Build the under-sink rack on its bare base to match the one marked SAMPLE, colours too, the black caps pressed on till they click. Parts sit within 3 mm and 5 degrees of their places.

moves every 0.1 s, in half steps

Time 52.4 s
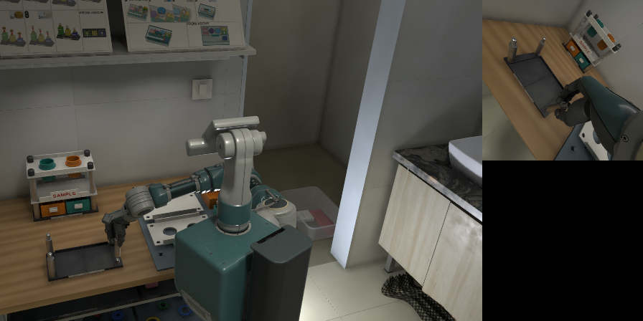C529 R423754558500600500426500568012t515533624i524558625m506561625r490543556l478541551e515695578

R498506499497500497500
R495514502496500494500
R493516501496500494500
R496514500
R499510497
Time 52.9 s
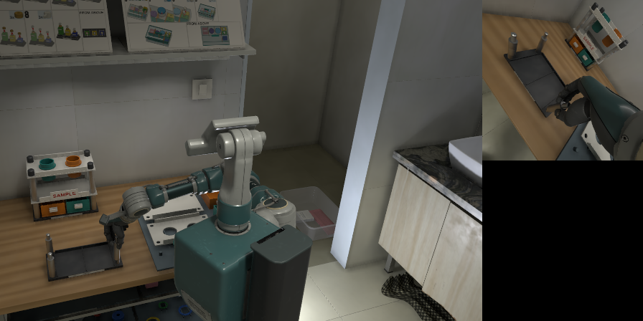C529 R422757559504600497426505568012t515533624i524558625m506561625r490543556l478541551e514697578

R501512498
R499514497
R499516497
R500516496
R502516496
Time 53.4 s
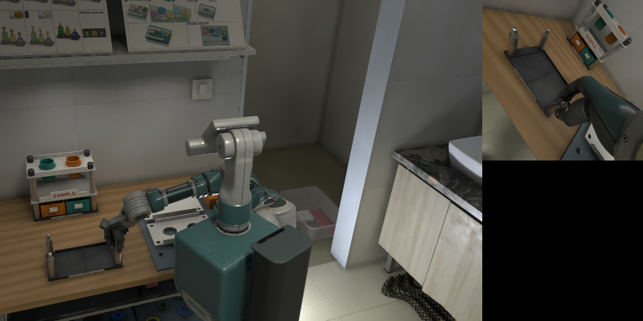C529 R422761559504600497426505567012t515533624i524558625m506561625r490543556l478541551e514699577

R501510498
hold
hold
Rt500508498i499495499m500496499
Rt500503500i500498500m500499500
Rt500499500i500501500m500501500
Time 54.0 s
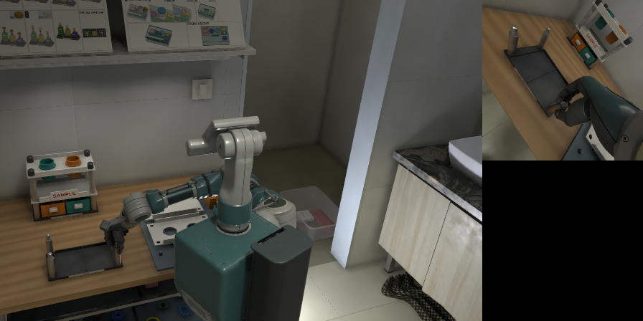C529 R422762559503600497426505567013t515532625i524558625m506561625r490543556l478541551e514699577

Rt500499500m500501500
Rt500498500i500502500m500502500
Rt500498500i500503500m500502500
Rt500495500i500507500m500506500r500499501l500499501
Rt500493500i500509500m500507500r500499502l501498503
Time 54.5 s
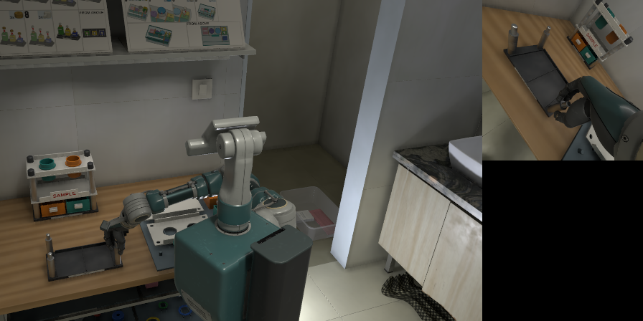C529 R422762559504600497426505568023t515527625i524564625m506567625r490542556l478541551e514700577

Rr500498506l501498505
Ri500504500r500499504
Rr501497504
Rr500499505l500500502
R499496497
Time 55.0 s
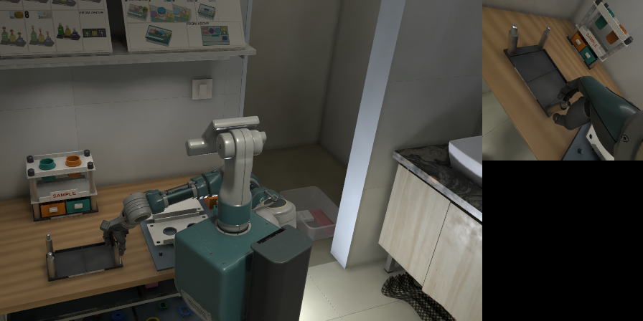C529 R422762559504600497426505568032t515523625i524570625m506570625r490540564l478539557e514700577

R499474497l500500502e497478503
R501450498
R505428504r500500501l501500502
R515424515501502498500
R531446544501506498500
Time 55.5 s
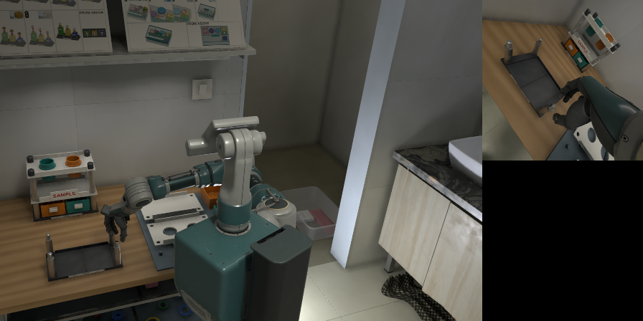C529 R424748561504600497427505568032t515523625i524570625m506570625r490540566l479539559e515692579

R548476571500510500500
R559498586500510500500e576492515
R561504587502510501500e578496511
R561506587502512501500e573496507
R562508585502512501500e570498504
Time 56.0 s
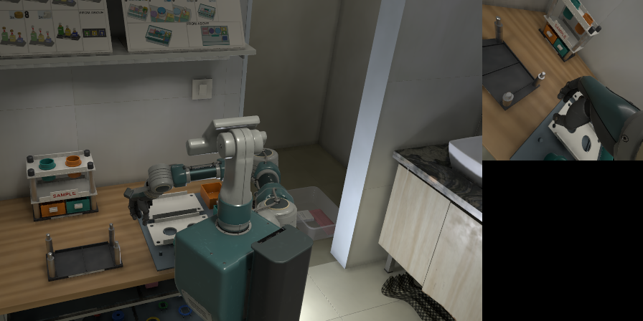C529 R439748584503600497434504575032t515523625i524570625m506570625r490540566l479539559e534690582

R561506587502510501500e567500500
R561506587502510501500e562498498
R561506587502512501500
R559506586502512501500
R559506586502512501500
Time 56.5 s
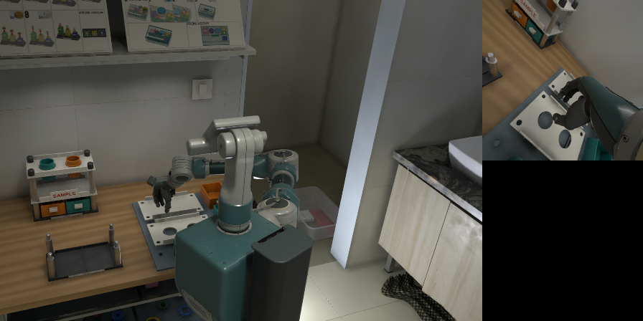C529 R454750607502600498442503581032t515523625i524570625m506570625r490540566l479539559e549690582

R561506587502510501500
R562506585502510501500
R562506585502512501500e528496495
R561506587502512501500e524494495
R561504587502512501500
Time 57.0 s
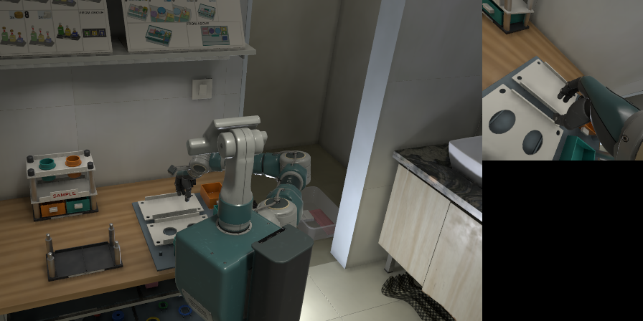C529 R470752630501600499450502587032t515523625i524570625m506570625r490540566l479539559e559689580

R559506586502510501500
R559506586502510501500
R561504587502512501500
R560506584502512501500
R553514575504510502500
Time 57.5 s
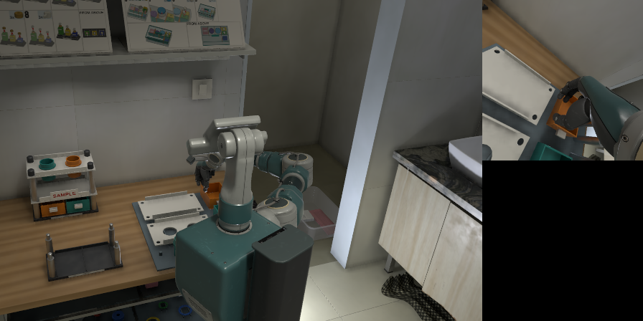C529 R486754653501600499459501591032t515523625i524570625m506570625r490540566l479539559e560691579

R543522562504508502500e486506503
R528528536
R512526514
R501518498
hold
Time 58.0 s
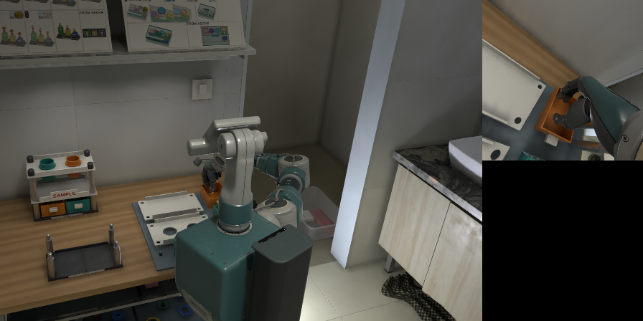C529 R491760660500600500461500592032t515523625i524570625m506570625r490540566l479539559e558692580

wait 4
R502498496
hold
hold
R500498496
hold
Ri500501500
Rt500493501i500510500m500504500r500500501
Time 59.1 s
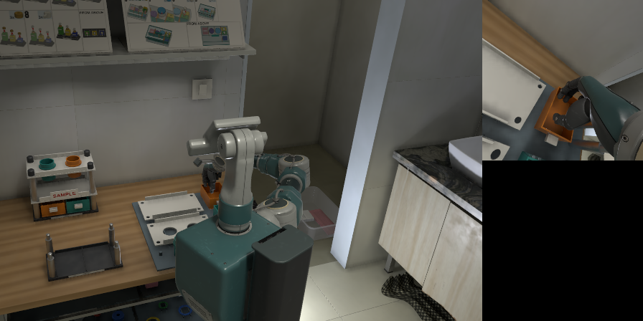C529 R491760659500600500461500592033t515523625i524571625m506571625r490540566l479539559e558692580

Rt498474500i500530497m500520499r499502514l500499505
Rt499457493i498547489m500539494r497525541l499506529
Rt500454484i497543485m499545488r494565544l494539545
Rt499467483m498536486r498586519l491580522
Rt498482487i498514490l491577494
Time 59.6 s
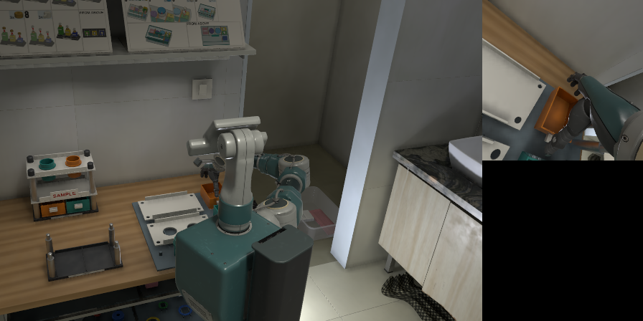C529 R491760660500600500461500592096t514468611i521624611m505623613r486614612l471598603e558692580

Rt501494494i499507495m499511493l496541482
Rt502498497i500504497r501509495l500511491
R500500496t502503503i500498502m500497503r501499502l502498502
R499512497500502500500t501510508i500491507m500490508r501492507l502499502
R498528499t500509508i500495505m500496504r500494505l501499501
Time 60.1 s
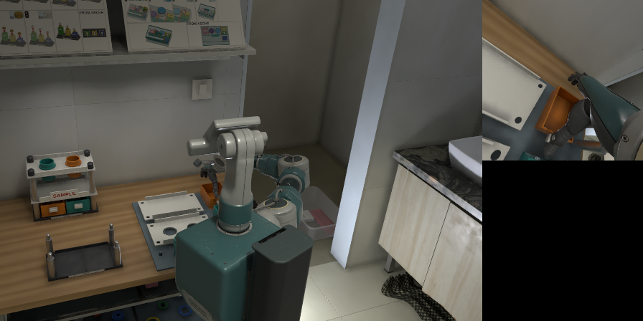C529 R491762660500600500462500592096t515470612i521624612m504623614r488624610l471620590e558693580

R498534499t500503501i500498501m500500499r500495505l501498502
R501532498t500497498i500499501m500498502r500499501l500498502
R501518498t500499500i500495504m500495504r500496503l500498502
Rt500501501i500496504
R500498496t500503502i500496503m500497502
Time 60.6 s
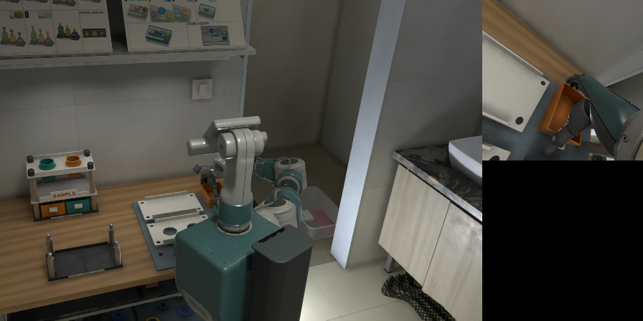C529 R491768660500600500462500592096t515472614i521620616m504619617r488620614l472616594e556696580

Rt500503502r500499501
hold
Rt500499499i500498501m500499500r500497502l500497502
Rt500501501i500497502m500498502l500498502
Rt500505502i500495503m500495503r500495503l500495504
Ri500495503m500495503r500495503
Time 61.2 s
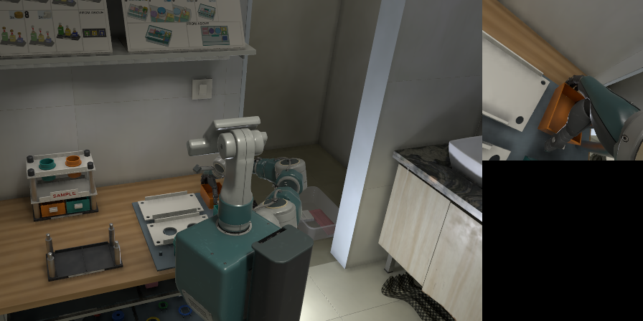C529 R491768660500600500462500592096t515476616i521615618m504616620r488616616l472613596e556696580

Rt500504502i500495503m500495503r500495503l500495503
Rt500503502i500501500m500495503r500496503l500496503
Rm500495503r500496503l500495504
Rt500503502m500495503r500495503
Rm500501499r500493502l500495503
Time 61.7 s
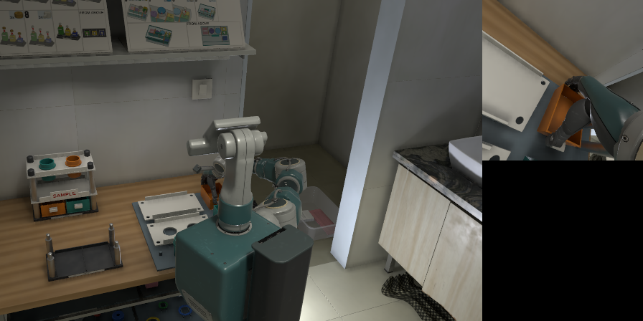C529 R491768660500600500462500592096t515481619i521615619m504609624r488610621l472605602e556696580

Rt500502501i500497501m500499500r500497501l500499501
Rt500508502i500493503m500496500r500497501
Rt500515504i500490504m500494502r500497501
R499494497t500519504i500490503m500493501r500495501
R499474497t499517504i500491503m500492502r500494502
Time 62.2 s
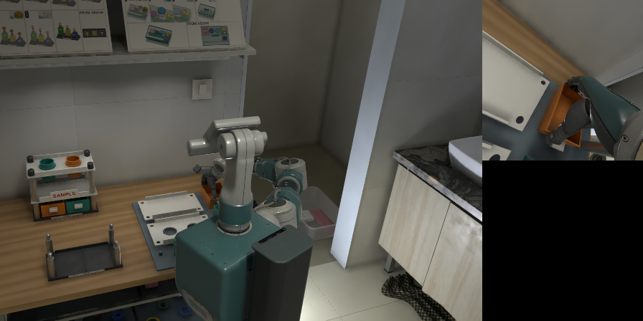C529 R491767660500600500462500592096t516485621i521611621m504610624r487609621l472603603e556696580

R496448494
R484424480t497515503
R467418464r501493502
R445438444t496515503e497476503
R430464429e488484503
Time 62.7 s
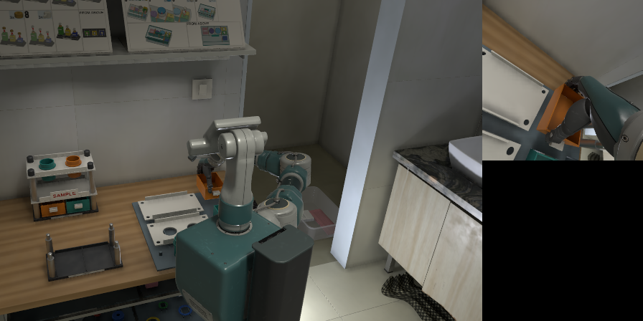C529 R484752654500600501462499593096t517485621i521611621m504610624r487609621l472603603e559690580

R423480421e475490507
R421482421
R422482419
R422484419
R422486419
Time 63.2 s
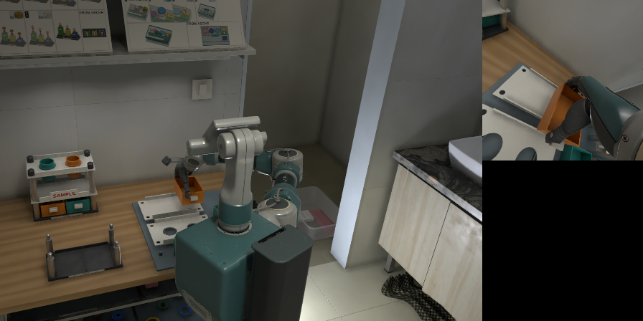C529 R464748634500600501462499593096t516485621i521611621m504610624r487609621l472603603e551689581

R421484421e447496506
R420484418e444494504
R422484419e436496503
R421486419e430500501
R421484421t496515502r501492502e427498497
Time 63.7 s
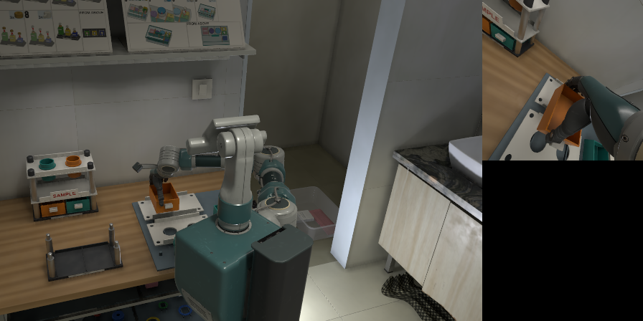C529 R444744614500600500462500593096t516485621i521611621m504610624r487609621l472603603e536688582

R421484421498498499500e424498494
R421484419e421494491
R421484419e421498486
R421482419e415494481
R421484419t495513502i500490503m501490501r501491502
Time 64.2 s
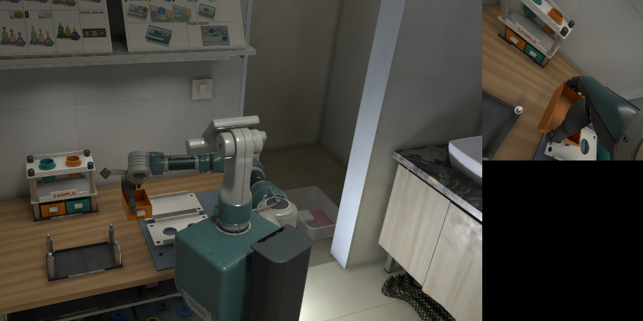C529 R423741594500600500461500592096t516486622i521611621m504610624r487610621l472603603e516686579

R421486419
R421484421
R421484421e411492458
R421484419
R423484420
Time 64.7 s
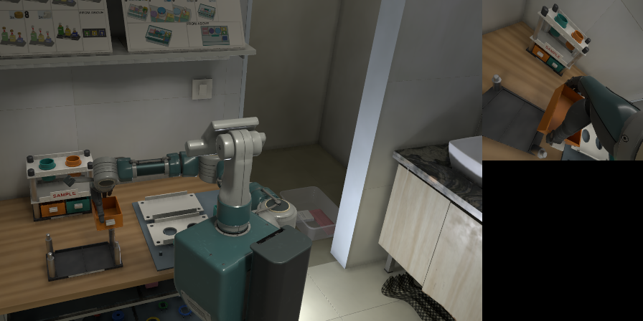C529 R402737574500600500461501592096t515485621i521610621m504609624r488609621l472603603e494685570

R423486420
R424490422e419494435
R431508427
R443528441
R464554461
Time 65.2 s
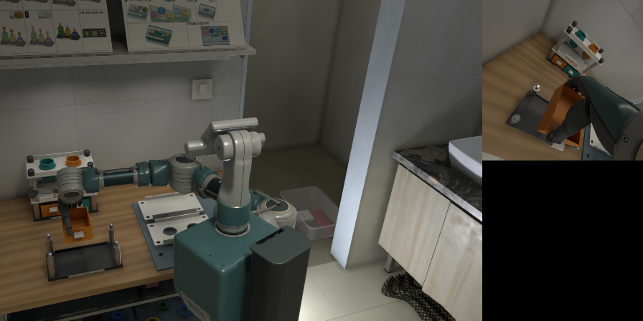C529 R384738556501600500461501592096t515485621i521610621m504609624r488609621l472603603e475686554

R484562482
R496558494
R501540498
R503520499
R503506499t497513502m500492501
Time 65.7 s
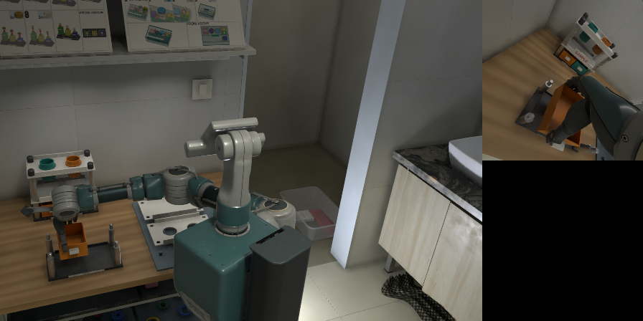C529 R382750554500600500461500592096t515485621i521610621m504609624r488609621l472603603e473693551

hold
hold
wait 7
R492510499499500508500
R485522500496502516500e504516500
R489538500e502520496
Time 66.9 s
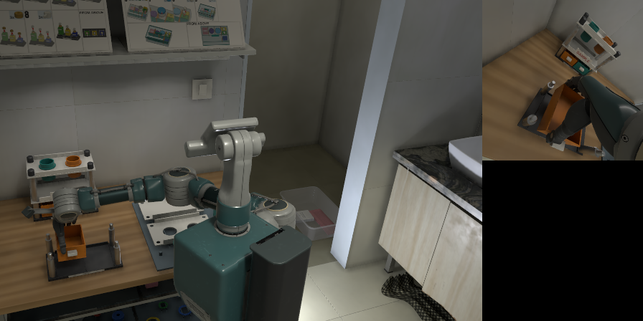C529 R380753554495600498462500592096t515485621i521610621m504610624r488609621l472603603e473695551

R496548498498500506500e499524493
R500552496
R501544498
R501530498e498534488
R501516498e499528491
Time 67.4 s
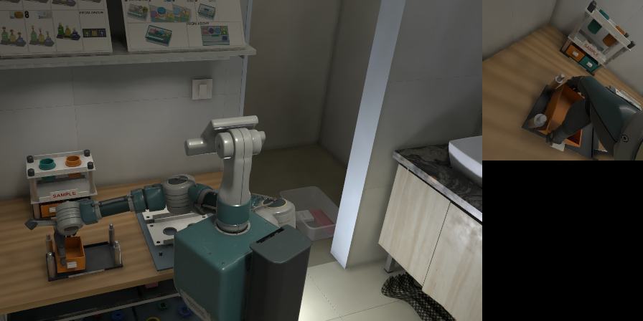C529 R379764554493600497462500592096t515485621i521610621m504610624r488609621l472603603e473701549

R502506501t497512502m500491502r501490503
R505500504
R507498505501500498500
R506500502502500496500
R500504500502500494500
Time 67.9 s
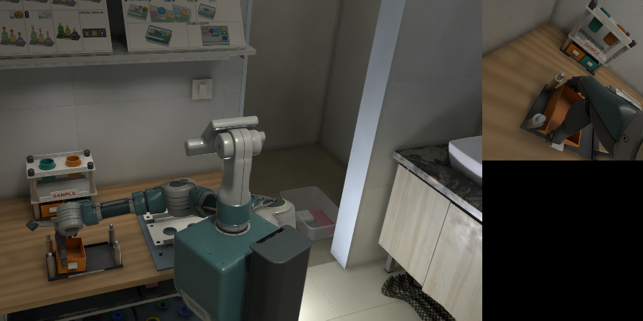C529 R379765555494600498461500592096t516485621i521610621m504609624r488609621l472603603e474703549

R497508497504502491500
R497508497504502491500
R497506497
R499504497501500498500
hold
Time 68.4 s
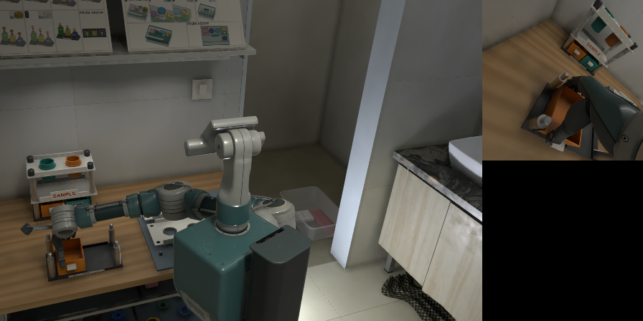C529 R378766554499600500462500592096t516485621i521610621m504609624r488609621l472603603e471703545

hold
Rt497509502i500494502m500494501r500493502
R503500499500500500500t499503501i500498501m500498501r500498501
Rt500499500i500501500m500501500r500501500
Rt500499499i500501499m500501499r500501499
Rt500499499i500501499m500502499r500502499l500502499
Rt499498498i500502498m500502498r500502498l500503498
Rt499496498i500506496m500507496r500507496l501504497
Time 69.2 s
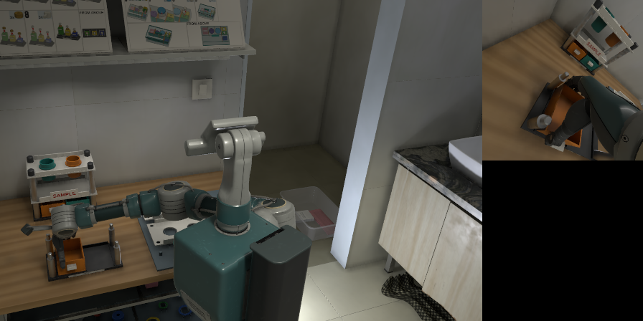C529 R379767555499600500461500592096t516482619i521612620m504612623r488612620l472604602e471703545

R501498498t499494496i500506496m500507495r500507495l501509494
Rt499496497i500503498r500506496
Rt499498498
R501494498r500501499l499504497
R501472498l499504497
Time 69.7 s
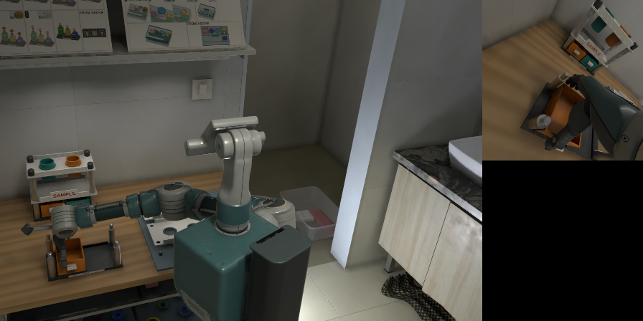C529 R379766555499600500461500592096t515476616i521617616m504619618r488619615l473612597e471703545

R504446500l499504497
R517424507
R537422516
R565444532e552470568
R587474546
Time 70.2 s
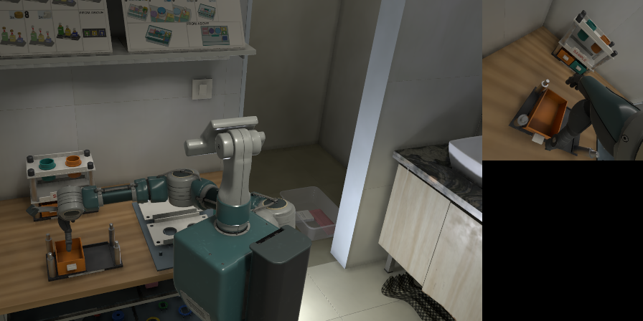C529 R385751558499600500461499592096t515476616i521617616m504619618r488619614l472615594e477696555

R601494554
R603502555
R604506553e595502562
R602506552e598498555
R600504551501500498500e600498547
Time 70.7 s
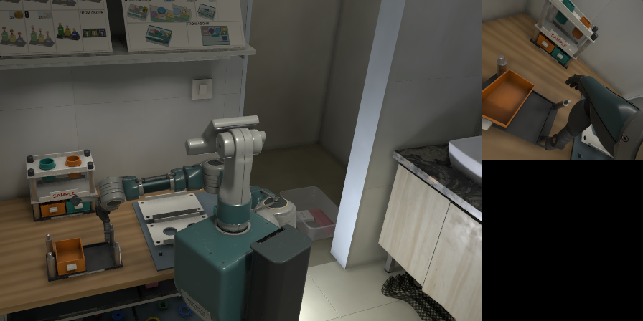C529 R411750572498600500462499592096t515476616i521617616m504619618r488619614l472615594e502695573

R602506552e596496539
R602506552
R601504554
R599502553
R600504551e604488512
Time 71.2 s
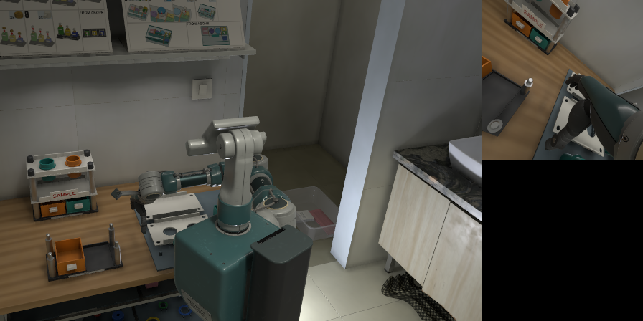C529 R438752587499600500461499592096t515476616i521617616m504619618r488619614l472615594e529695581

R600504551
R602502552
R602504552
R599504553
R599504553
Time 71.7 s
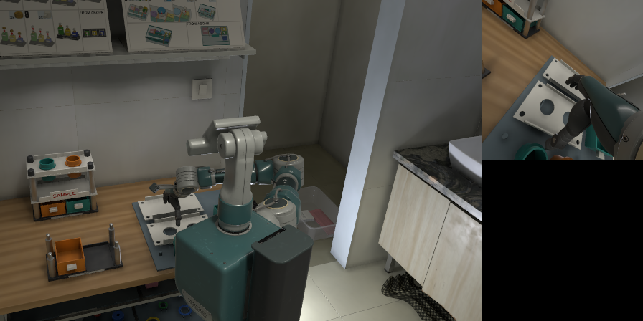C529 R464753601499600500461500592096t515476616i521617616m504619618r488619614l472615594e557692580

R600504551501500498500
R602502552e591480469
R602504552
R601502554
R600506551
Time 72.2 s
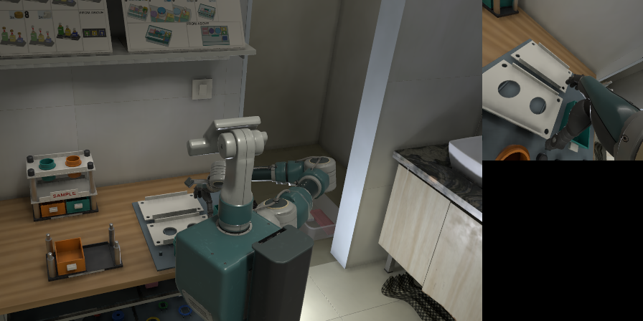C529 R490754615500600500461500592096t515476616i521617616m504619618r488619614l472615594e579689572

R591510547
R579518540
R550526526
R520530509
R503522499
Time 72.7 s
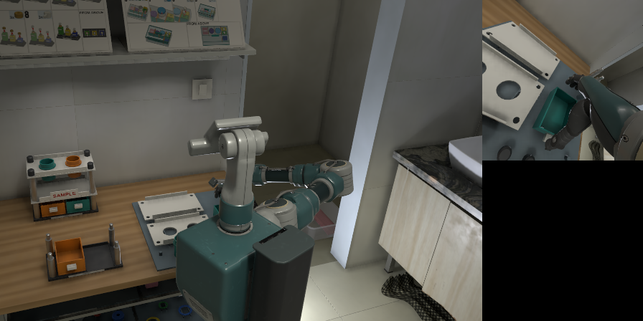C529 R507760623500600500461500592096t515476616i521617616m504619618r488619614l472615594e588687566

hold
hold
hold
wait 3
R496512498
R494526498
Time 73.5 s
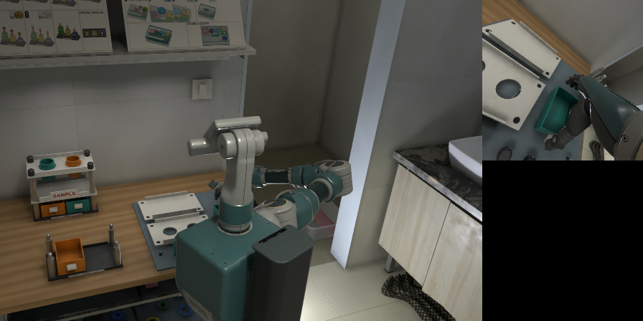C529 R506761624500600500461500592096t515476616i521617616m504619618r488619614l472615594e588688567

R496534498
R497528497
R499516497
hold
hold
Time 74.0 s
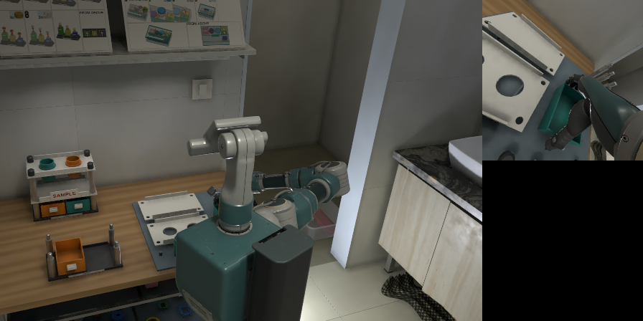C529 R506768624500600500461500592096t515476616i521617616m504619618r488619614l472615594e586689568

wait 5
Rt500504503i500498502m500494503r500494504l500495504
hold
Ri500497502m500495503r500494504l500495504
Rt501502501i500496503m500496503r500494503l500495503
Rt501502501i500496503m500496503r500494503l500496503
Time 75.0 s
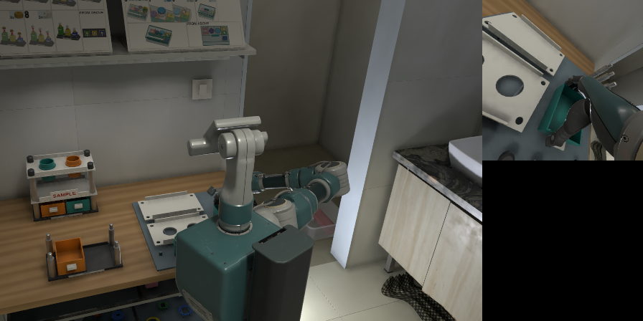C529 R506768624500600500461500592096t515481619i521614620m504612623r488611620l472608600e586689568

Rt500502501i500495503m500495503r500498500l500496503
Rt500502501i500494503m500494502l500496503
Rt500501500i500497501m500498500r500501499l500495503
Rt500507502i500496501m500498500l500498501
R500500496t500514504i500493502m500496500
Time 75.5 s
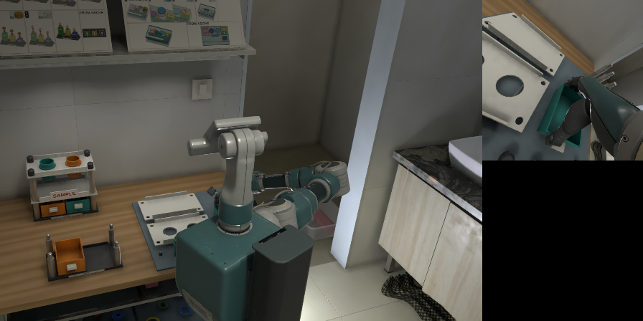C529 R506767624500600500461500592096t515483620i521610621m504609624r488610619l472602603e586689568

Rt500520505i500490503m500493501r500499501
Rt500518504i500489504
R498486499m500491502r500497501
R498462499t500516503i499487504r500496501
R492436494
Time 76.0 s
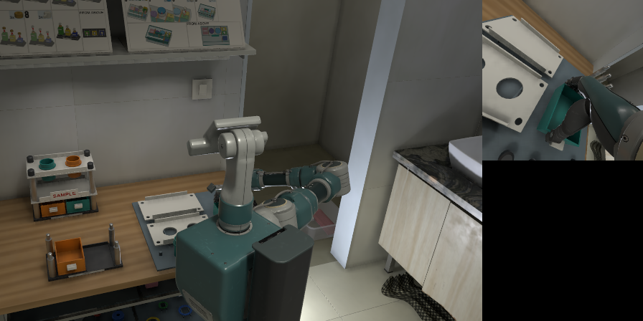C529 R505763624500600500461500592096t517486621i521612621m504610624r487610620l472603603e587689567

R483418484t498514502r500497501
R460424472
R436444457e469494522
R413466448e449498533
R406476445t496514502i500486504
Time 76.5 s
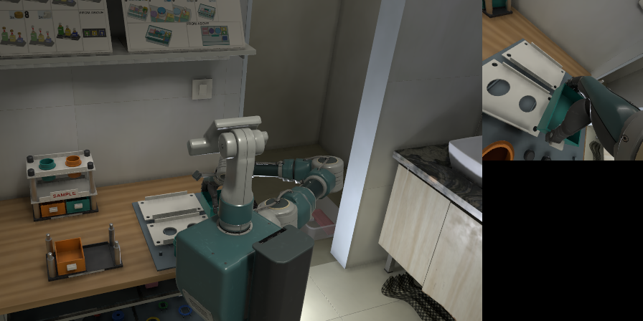C529 R491749615500600500461500592096t517486621i521612621m504610624r487610620l472603603e582687570

R405484442
R408484441
R408484441
R408484441
R405484442e405502525
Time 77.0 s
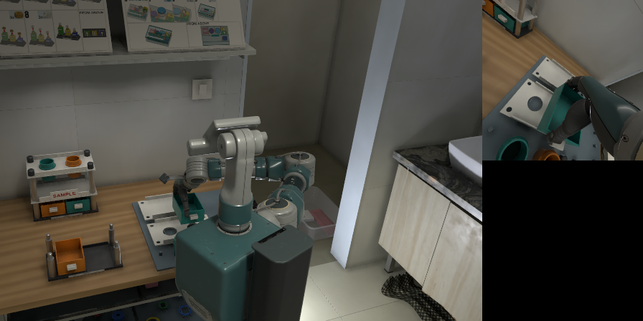C529 R466745601500600500462500592096t515486621i521611621m504610624r487610620l472603603e562689579

R407484443e404496520
R407484443
R408484441
R405484442
R405484442
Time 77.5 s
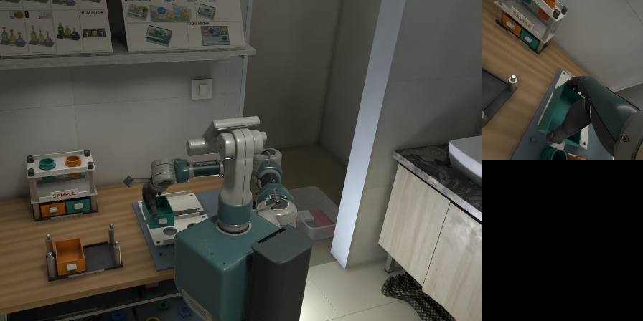C529 R442741587500600500462500592096t515486621i521611621m504610624r487610620l472603603e536690582

R407484443e398496489
R408484441t497513502i501486504m500490501e399490483
R408484441500500500500e397490476
R408486441
R407484443
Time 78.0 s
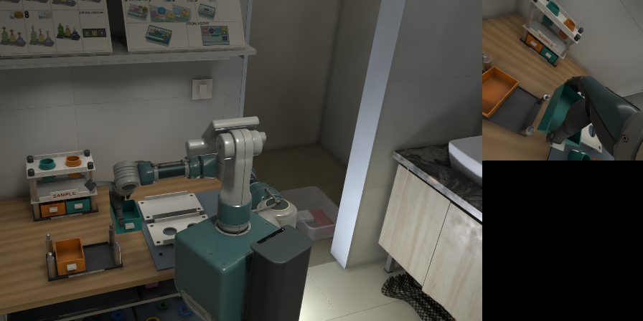C529 R418738573500600500462500592096t515486621i521610621m504610624r488610620l472603603e509688577

R407484443
R411492445
R418510448e419500450
R437532458
R463552475
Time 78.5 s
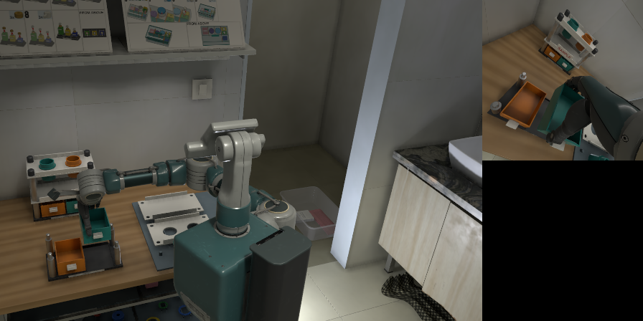C529 R397741561500600500462500592096t515486621i521610621m504610624r488610620l472603603e487689565

R483556488t499513503
R497550497
R501530498
R502514496
hold
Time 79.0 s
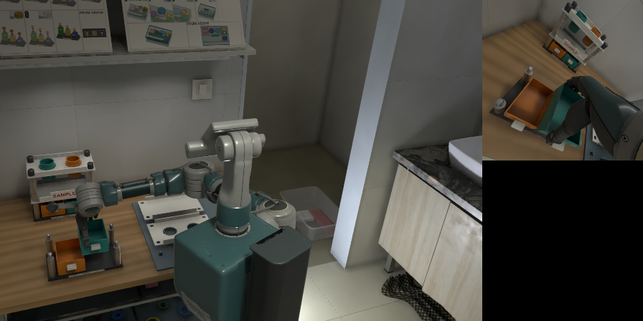C529 R396750560500600500462500592096t515484621i521610621m504609624r488610620l472603603e485695563

Ri499488504m500491502
hold
hold
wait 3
R507510503502500490500t499513502i500487504
R511524509504498484500
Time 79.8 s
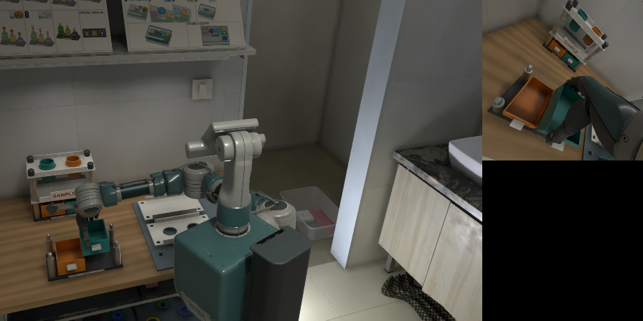C529 R397751561504600501461500592096t515485621i521611621m504610624r488610620l472603603e485695563

R510542507504498486500
R504550502502500494500
R501552498
R499546497
R501534498t497511502i500485504m500490501r501497501
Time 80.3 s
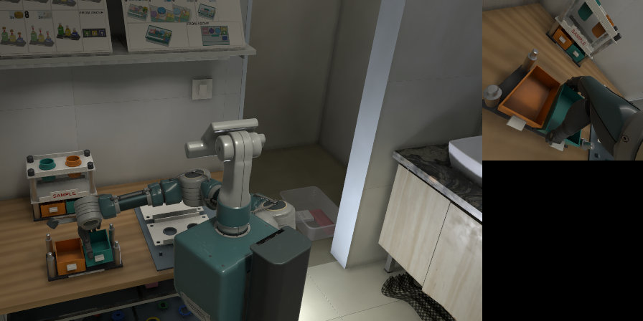C529 R398764562508600502461501592096t516485621i521611621m504610624r488610620l472603603e484701561

R501518498
R498506499
R494500499
R492498499
R494498498499500502500
